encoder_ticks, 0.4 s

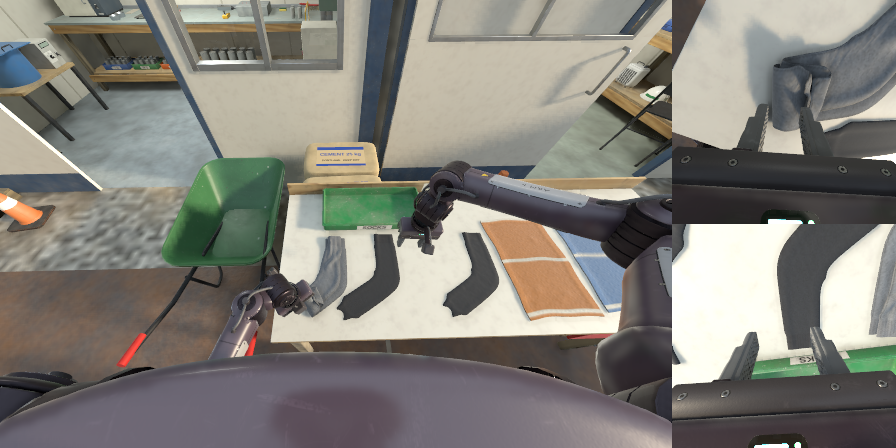R joints 77 48 -98 94 -69 -13 136, 493 -237 1018, 9 0 -100, 4 100 0, 55. L joints -19 7 -10 102 -36 -68 -98, 347 105 876, 13 -20 -97, 54 -81 24, 33. Torso joints 936. Base. Head 0 54. Camera 127 -1 1637, 58 0 -81, 0 -100 0
2927,2597,934,3113,1259,1899,3594,55,1835,2125,1932,3208,1633,1271,929,33,936,0,0,2048,2047,2666

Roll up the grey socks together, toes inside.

2927,2598,934,3115,1258,1898,3594,55,1892,2162,1849,3134,1706,1259,942,45,936,0,0,2048,2048,2666
